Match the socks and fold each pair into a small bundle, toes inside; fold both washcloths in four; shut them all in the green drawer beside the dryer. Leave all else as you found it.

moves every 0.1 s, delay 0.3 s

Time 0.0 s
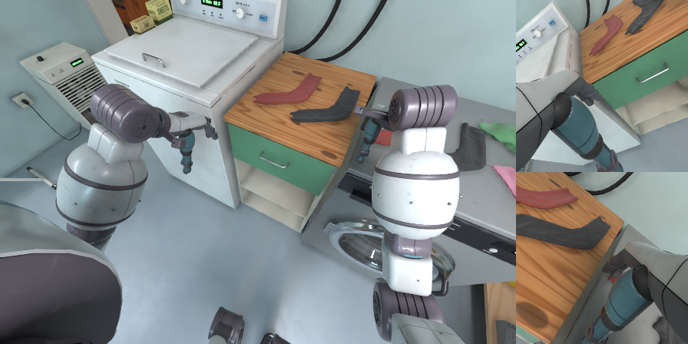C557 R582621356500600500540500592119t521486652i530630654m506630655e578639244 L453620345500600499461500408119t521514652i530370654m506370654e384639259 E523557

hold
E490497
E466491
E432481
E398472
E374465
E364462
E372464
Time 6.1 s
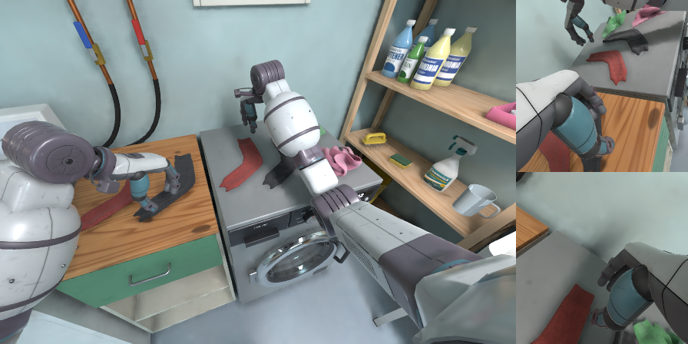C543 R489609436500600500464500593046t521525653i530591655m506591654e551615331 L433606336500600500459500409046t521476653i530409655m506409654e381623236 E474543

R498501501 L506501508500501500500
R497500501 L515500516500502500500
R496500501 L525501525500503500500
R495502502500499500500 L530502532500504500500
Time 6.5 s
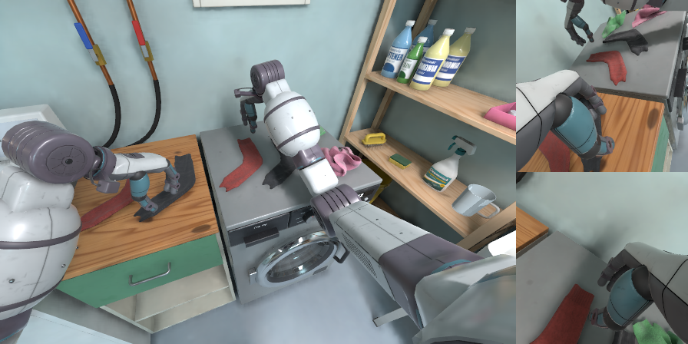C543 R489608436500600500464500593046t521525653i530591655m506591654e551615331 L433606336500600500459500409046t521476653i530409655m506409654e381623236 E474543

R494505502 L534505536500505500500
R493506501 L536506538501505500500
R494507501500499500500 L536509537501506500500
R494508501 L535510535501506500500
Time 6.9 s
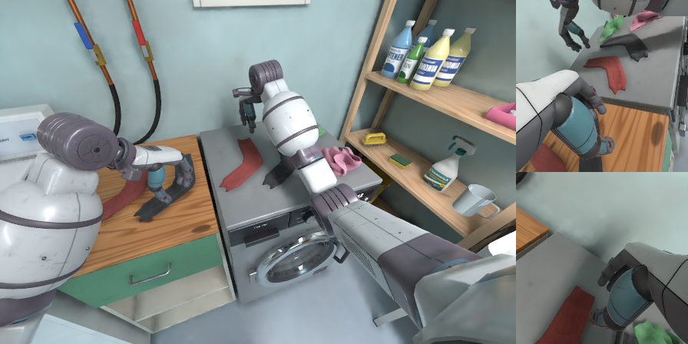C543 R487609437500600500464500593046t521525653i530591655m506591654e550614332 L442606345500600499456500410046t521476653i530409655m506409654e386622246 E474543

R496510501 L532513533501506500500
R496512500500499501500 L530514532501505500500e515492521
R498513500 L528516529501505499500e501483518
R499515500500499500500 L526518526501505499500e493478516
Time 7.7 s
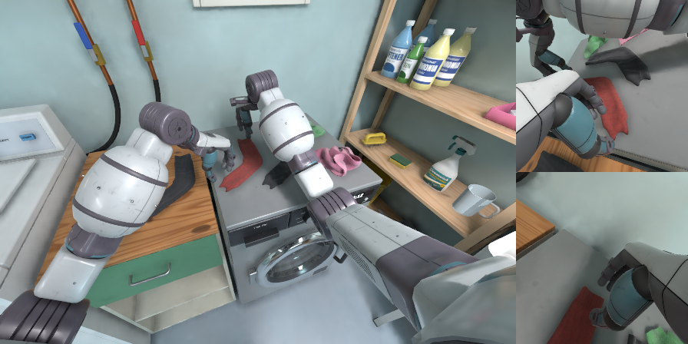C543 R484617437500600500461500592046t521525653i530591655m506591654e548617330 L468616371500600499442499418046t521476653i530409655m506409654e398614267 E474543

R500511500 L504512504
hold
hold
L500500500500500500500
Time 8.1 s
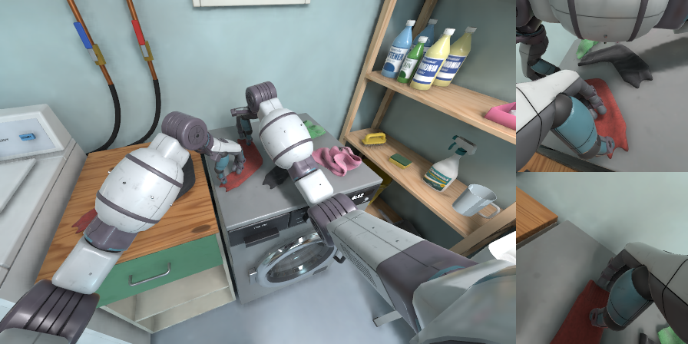C543 R484626437500600500461500592046t521525653i530591655m506591654e549620327 L474625377500600500440499420046t521476653i530409655m506409654e402614269 E474543

R501501500
hold
hold
R500500500
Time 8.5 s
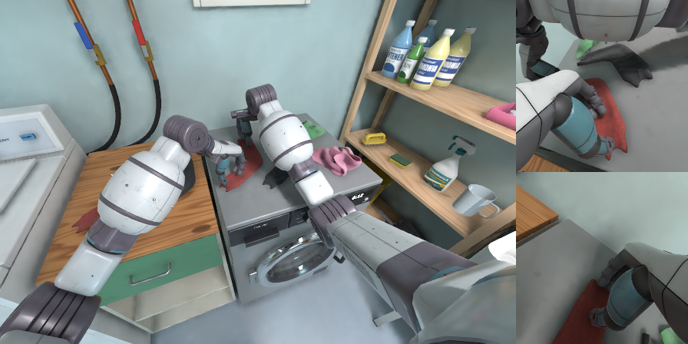C543 R484626438500600500461500592046t521525653i530591655m506591654e549621327 L474626378500600500440500420046t521476653i530409655m506409654e403615269 E474543

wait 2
R501503500 L500502500
R501505500 L500504500
R500506500 L500506500
R500505500 L500505500
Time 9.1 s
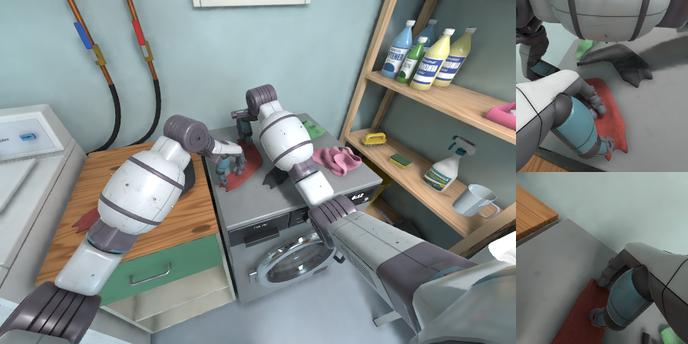C543 R484627437500600500461500592046t521525653i530591655m506591654e549621327 L474626378500600500440500420046t521476653i530409655m506409654e403615269 E474543

Rm500501500 L500504500
hold
hold
hold
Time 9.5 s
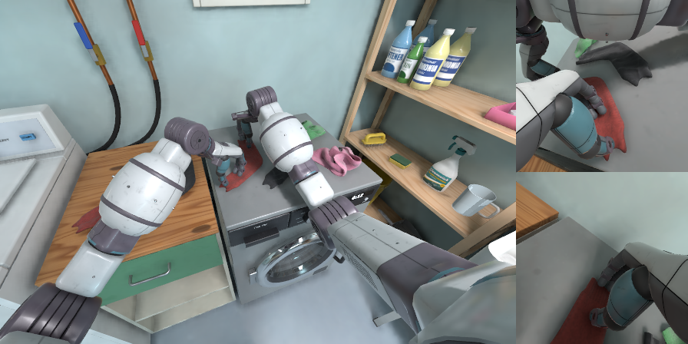C543 R484628438500600500461500592046t521525653i530591655m506590654e550621326 L474628378500600500440500420046t521476653i530409655m506409654e403616268 E474543

R500505500i500500499 L500502500
R500506500 L500503500
hold
Rt500499500m500501501
hold
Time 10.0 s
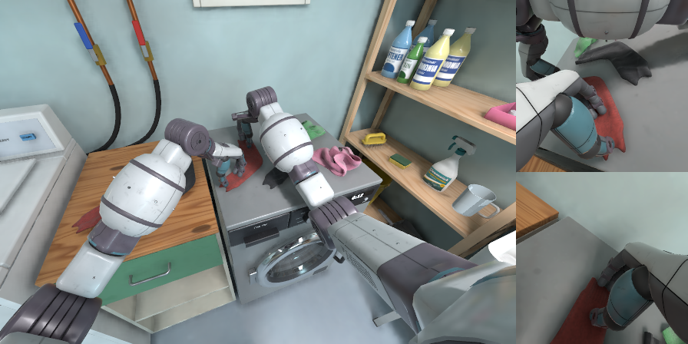C543 R484628438500600500461500592046t521525653i530591655m506591654e550621326 L474629378500600500440500420046t521476653i530409655m506409654e403616268 E474543

hold
Li500499499
hold
L499502502
Ri500500501
Li500500501
Rt500499501 L500501501
Rm499502502 Lm500499500
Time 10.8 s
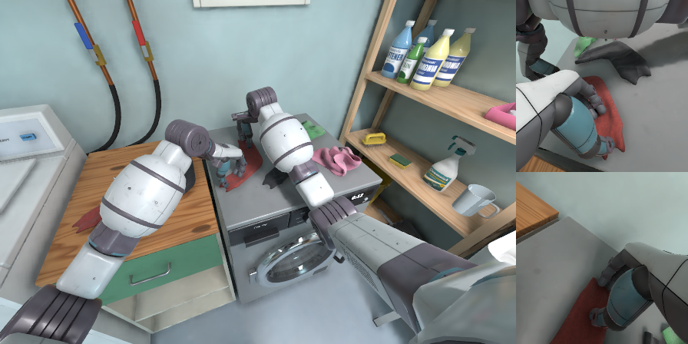C543 R484628438500600500461500592046t521525653i530591654m506591654e550621326 L474629378500600500440500420046t521476653i530409654m506409654e403616268 E474543

hold
Rt500503500i500496500m500497501 L500502501t500496500i500504500m500503500
R500505501t500506500i500494500m500494500 L500503501t500495500i500506500m500505500
R500505500i500494500 Lt500495500i500506500
Rt500506500i500494500m500494500 L500503502t500496500i500506500m500505500
R500505499t500506500i500494500m500495500 L501504502t500496500i500506500m500505500
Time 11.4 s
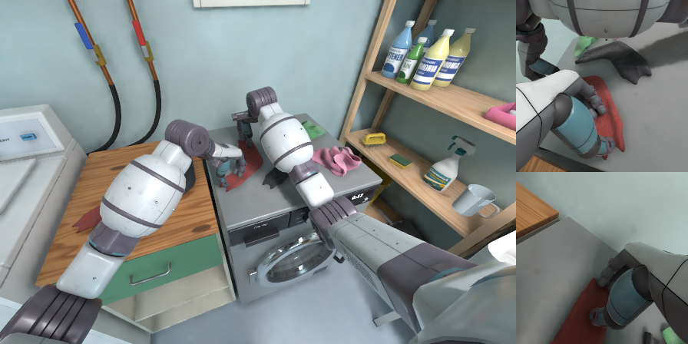C543 R484628438500600501461500592045t521525654i530590655m505591655e550621326 L474629378500600500440500420045t522475653i530409655m506409654e403616268 E474543

R500505499t500506500i500494500m500495500 Lt500496500i500506500m500505500
R501505499t500506500i500494500m500495500 L501504502t500496500i500507500m500505500
R501505499t501507499i500494499m500495500 Lt500496500i500507500m500505500
Rt501507499i500494499m500495500 L500504502t500496500i500507500m500505500
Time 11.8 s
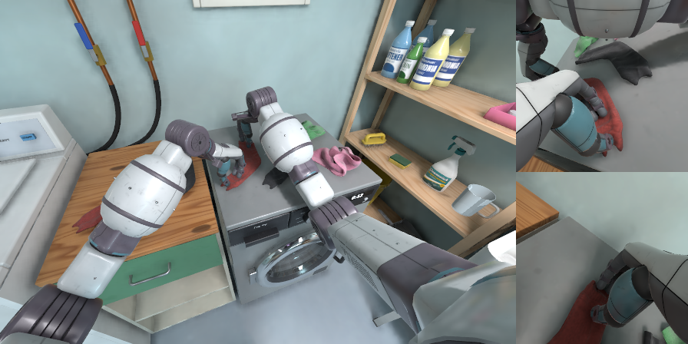C543 R484628437500600500461500592032t521531654i530582655m506583655e550621326 L474629378501600500440501420033t522470653i530416655m506416654e403616268 E474543

R500505500t500507499i500494500m500495500 L500504502t500495500i500507499m500505500
R500504499m500495500 L501504502t500495500i500507499m500505500
Rt500505500i500496500m500496500 L501504502t500495500i500507500m500505500
R501504499t500505500i500494500m500496500 L501503502t500495500m500505500
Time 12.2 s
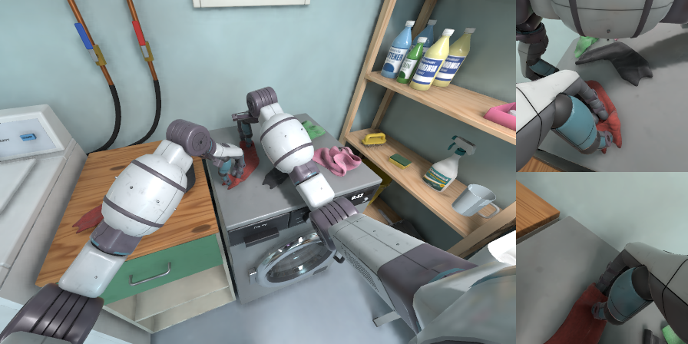C543 R484628437500600500461500592019t521536653i530575654m506577654e550622326 L475629379501600501440501420022t522465653i529423655m506422654e403616269 E474543

R501504499t500505500m500496500 Lt500495500i500506500m500505500
Rt500506500i500494500m500496501 L501504502t499495500i500508499m500505500
R500505499t500506499i500494499m500496500 Lt499495500i500508499m500505500
Rt500507499i500494499m500495500 Lt500494500i500507499m500505500
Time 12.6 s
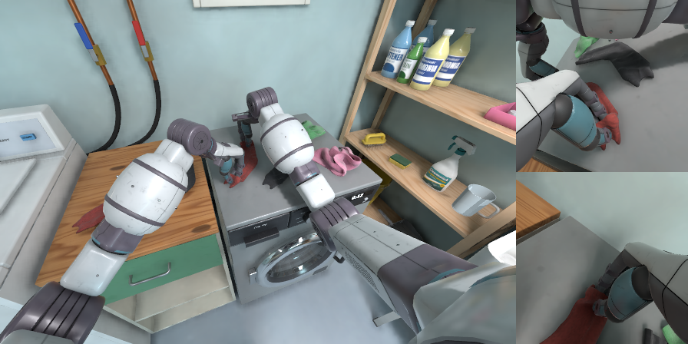C543 R484628436500600500461500592009t521541653i530570655m506571654e550622326 L475629379501600500440501420010t522459653i529430655m506428655e404616269 E474543

Rt500502499m500495500 Lt500494500i500502499m500505500
Ri500498499m500495500 Lt500492499m500506500
Rt501507498i500495498m500499499 Lt500492498i500507498m500502499
Rt502518495i499489496m501497498 Lt502480494i500514495m500505497
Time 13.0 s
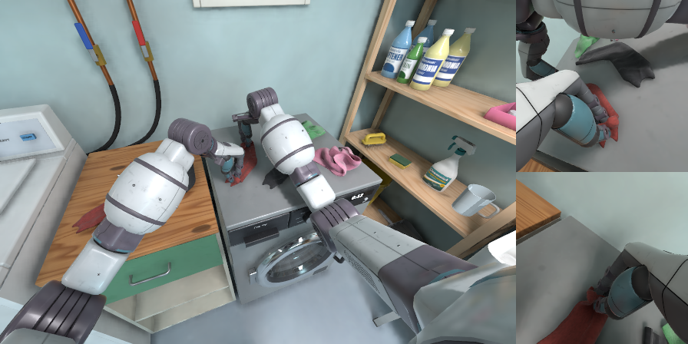C543 R485628435500600500461500592001t521544654i530565655m506566654e551623325 L475629380500600500440501420001t521456654i529435656m506433655e404616270 E474543

Rt503528490i499482493m501495496 Lt503471489i499520492m500508495
Rt504530489i499480492m501493496 Lt503467487i498523491m501509496
L501504501
hold
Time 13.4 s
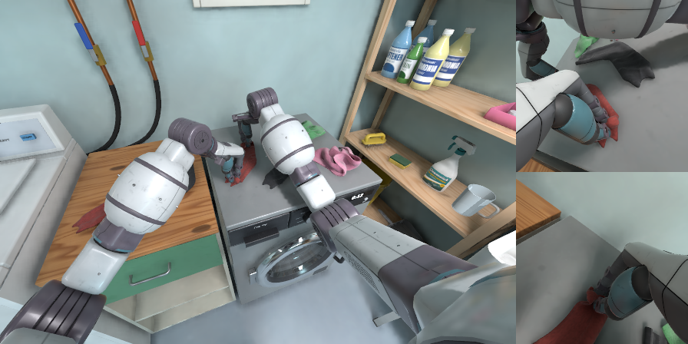C543 R485628435500600500461500592000t521544654i530564655m506563654e551623325 L475629380500600500440500420000t521455655i530435656m506437654e404615270 E474543

R501504501t505530489 Lm500507496
Rm500493497
hold
Ri503479491
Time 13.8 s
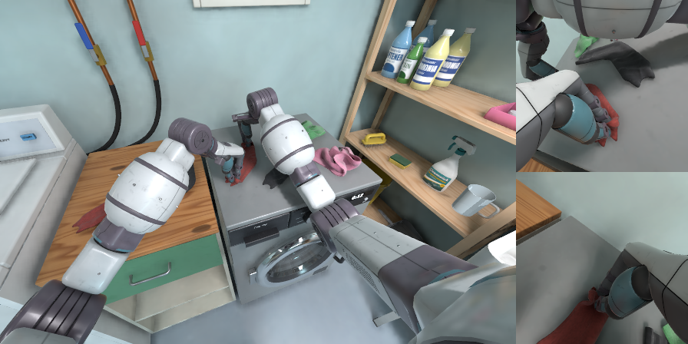C543 R485628435500600500461500592000t519545653i525564655m506562653e551623325 L475629380500600500440500420000t522454655i532436655m507439654e404615270 E474543

R500503501m501492496 L501502501
R500498501 L501497501
R500491501 L501490500
R500481501 L500480500
R500473500 L500473499
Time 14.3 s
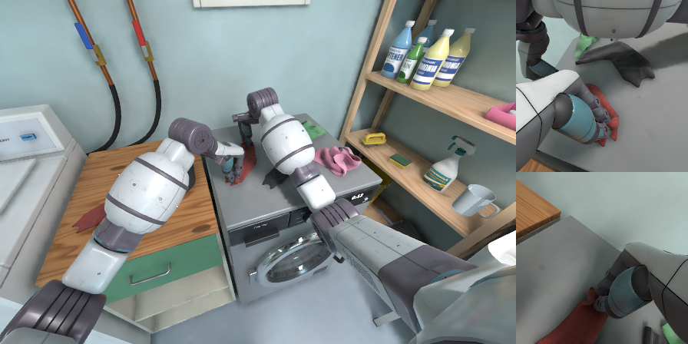C543 R485628435500600500461500592000t521546654i530563655m506562654e551623325 L475629380500600500440500420000t521454655i532437655m506439653e404615270 E474543

R500470499 L500470500
R499472500 L499472499
R499473500 L499473500
R498472500 L498472499
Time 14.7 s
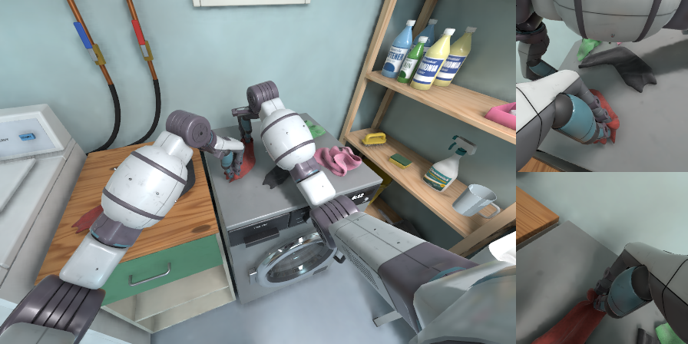C543 R485622435500600500461500592000t521546654i531563655m506562654e550620327 L476623380500600500440500420000t521454655i532437655m506439653e404613272 E474543

R498472499 L498471499
R497471499 L497471498
R496472498 L497472498
R496474499 L497475498
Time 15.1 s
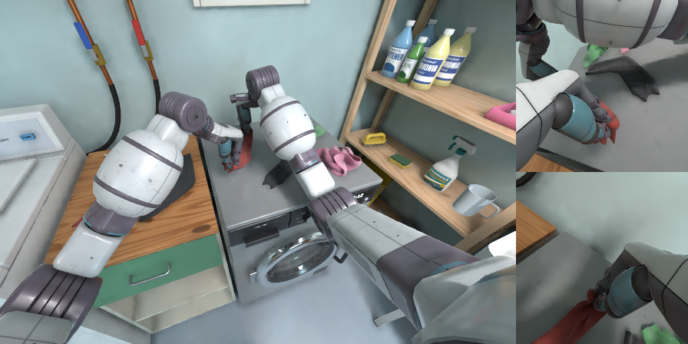C543 R484611435500600500461500592000t521546654i531563655m506562654e549616330 L475611379500600500440500420000t521454655i532437655m506439653e403608275 E474543

R497479499 L497479499
R498485499 L497485499
R499493499 L498492500
hold
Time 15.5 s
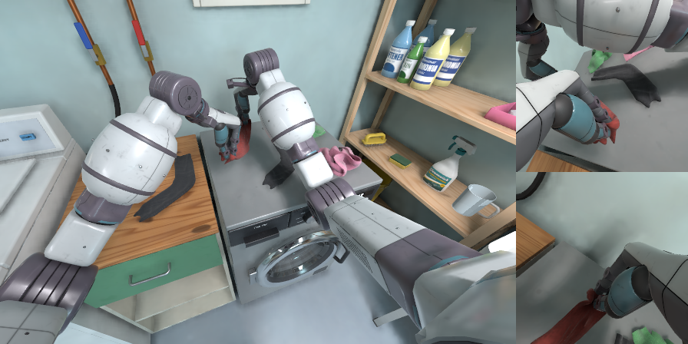C543 R483599434500600500461500592000t521546654i531563655m506562654e546611334 L474600379500600500440500420000t521454655i532437655m506439653e402603279 E474543

hold
hold
hold
hold
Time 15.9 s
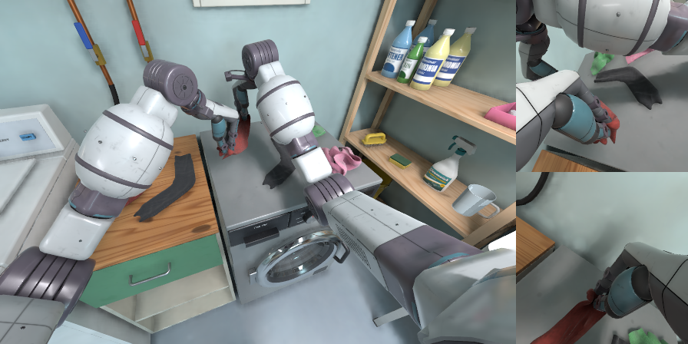C543 R482595434500600500461500592000t521546654i531563655m506562654e545609336 L473596379500600500440500420000t521454655i532437655m506439653e402600280 E474543

hold
R499499500 L501500499
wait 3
R500501501
L500501500e498497498
